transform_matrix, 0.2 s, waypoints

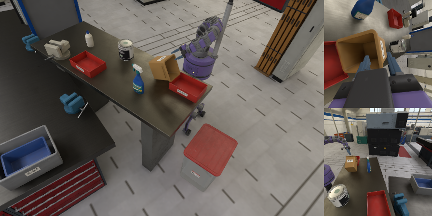R 582 8 545, 36 -71 -61, -2 -66 75, 50. Base. Camera 1804 703 1528, -55 -34 -76, -59 80 6
matrix: 0.934 -0.019 0.358 0.582 0.258 -0.657 -0.708 0.008 0.248 0.754 -0.608 0.545; gripper: 0.050
base: 0.000 0.000 0.000

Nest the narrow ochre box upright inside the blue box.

matrix: 0.934 -0.018 0.357 0.588 0.258 -0.657 -0.708 -0.005 0.247 0.753 -0.609 0.534
